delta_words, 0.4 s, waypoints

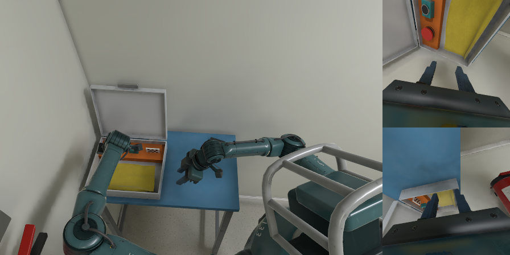R -15 908 491, -51 86 3, -5 0 -100, 40. L -290 855 540, -41 86 29, -7 29 -95, 48. Base. Camera 1034, 2 78 63, 100 -3 0

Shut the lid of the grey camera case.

R right 75 up 37 away 5 tipaway 0 L right 30 up 79 away 52 tipaway 15 cw 1 tipright 4 B500500500
